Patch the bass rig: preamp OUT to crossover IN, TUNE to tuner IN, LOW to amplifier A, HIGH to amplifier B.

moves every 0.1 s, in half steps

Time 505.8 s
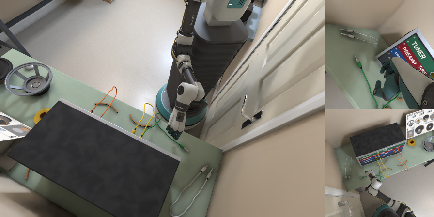C562 R537687314485598487487485402013t517527606i518567607m507544574r490540566l479539560e546655424

R515508478494522469500
R514506477494524469500
R514508480494524469500
R515508481494524469500
R514510485496524469500
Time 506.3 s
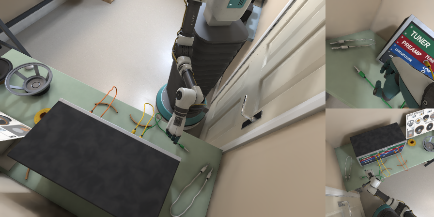C562 R541690309507598483465486407013t517527606i518567607m507544574r490540566l479539560e546654420

R514514485496524469500
R514524488499524469500
R511530491499524469500
R511530494499520472500
R508526497499518477500
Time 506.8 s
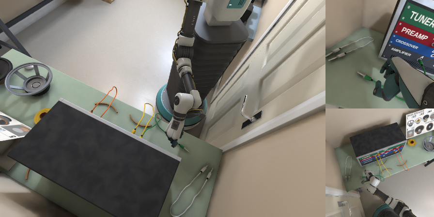C562 R544697306527594479446497416013t517527606i518567607m507544574r490540566l479539560e546653418

R507518498498514484500
R506512500500510489500
hold
hold
R501496501
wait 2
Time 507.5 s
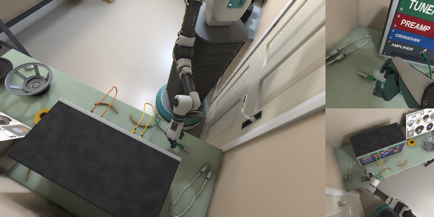C562 R545699305532592477441500419013t517527606i518567607m507544574r490540566l479539560e547653418

R513502495500500503500
R522508488502500504500
R532516484504502507500
R531522482506502508500
R522528488504502507500
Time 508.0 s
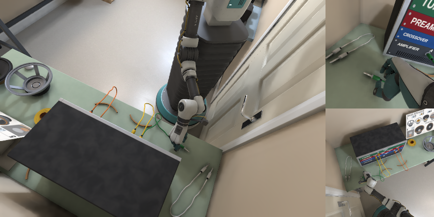C562 R550703302528594479441500420013t517527606i518567607m507544574r490540566l479539560e552651413

R510526495
R501520501
R500514503
R500506503
hold
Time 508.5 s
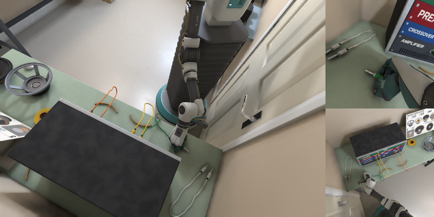C562 R550708302527594480440500420013t517527606i518567607m507544574r490540566l479539560e554650411

hold
Rt500505500i500496500
hold
Ri500496500
Ri500495500
hold
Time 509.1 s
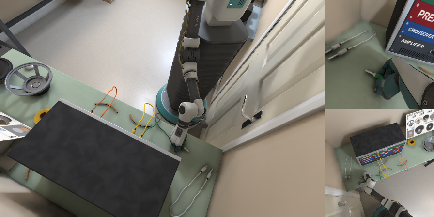C562 R550708302527594480440500420006t517532606i518562607m507544574r490540566l479539560e554650411

Rt500501500i500495500
Rt500502500i500495500
Rt500503500i500501500
Rt500501499i500498499
Rt501505497i501494496m500500497r500500498l500501498
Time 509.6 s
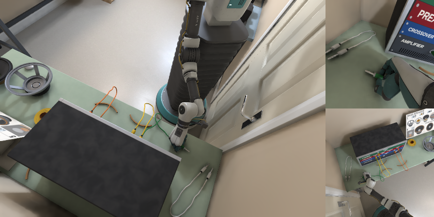C562 R550708302527594480440500420003t517534606i518560608m507544574r490540566l479539560e554650411

Rt501509495i502489494r500500497l501500497
Rm500500497
Rt501511495i502489495m500500497r500500497l501501497
R501490501m500500497r500500497l501500497
R501482501m500500497
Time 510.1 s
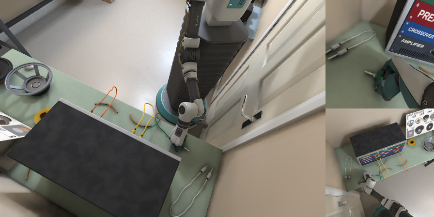C562 R550708302527594480440500420001t517534606i518557607m507544570r490540562l479540555e554650411

R501472501m500500497r500500497l500500498
R500466503
R501462501m500500497r500501497l500501498
R503466503
R503476503m500500497l500501498
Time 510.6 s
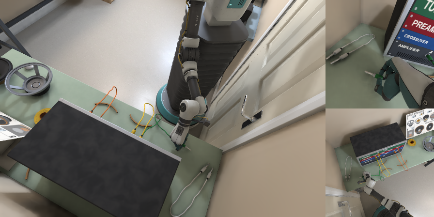C562 R550701302527594480440500420001t517535606i518557608m507544565r491541558l479540553e553650412

Rm500501498r499501499
R501494501
hold
Rm500501499r500501499l500501499
hold
R501492501t502513493i503487492r500502499l500501500
R506480503498502493500t503520488i504481487m500500501r500501500
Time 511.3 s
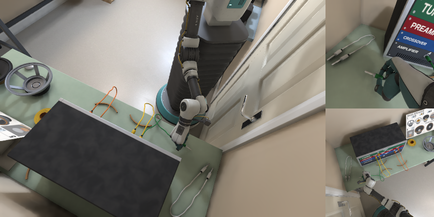C562 R551700302527594480440500420002t517535606i518557608m507545563r490542556l478542551e553650412

R510462504497506483500t504523485i505479484
R517438511494510472500t503524485i505478484
R523420516493514463500m500500499
R528408529495514459500t503523485
R529402539497512456500
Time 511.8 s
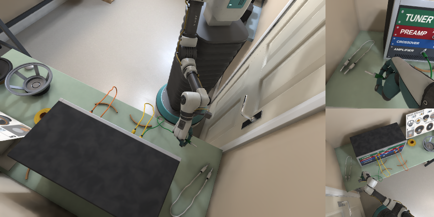C562 R554688303543587474436509424001t517535606i519557608m507545563r490543556l478542551e550652417

R523406563500510459500
R514414585505512463500
R491440605511516474500
R469464614515520487500
R446492615518526501500
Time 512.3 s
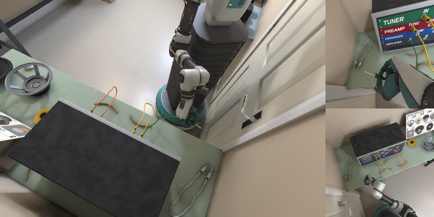C562 R556669323561573469431530434001t517535606i519557608m507545562r490543556l478542551e541657431

R431506608519530509500
R421514601517532517500
R416514594516532521500
R412510590515534525500
R409504587513536527500
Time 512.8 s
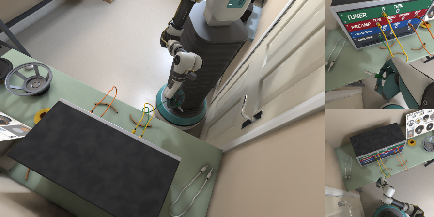C562 R540672344546582466416529455001t517535606i519557608m507545562r490543556l478542551e529657448

R407498580509536528500
R407490572505536530500i505477482r500500499
R405480562502536530500
R405470551499536530500
R405456528494536527500
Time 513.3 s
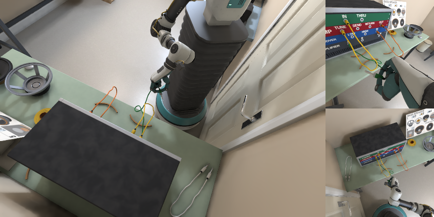C562 R517670362517590461402511482001t517535606i519557608m507545562r490543556l478542551e514650459

R402446504489534526500
R406436474486532520500
R411434451486530515500
R416432432486528506500
R420438421487528499500
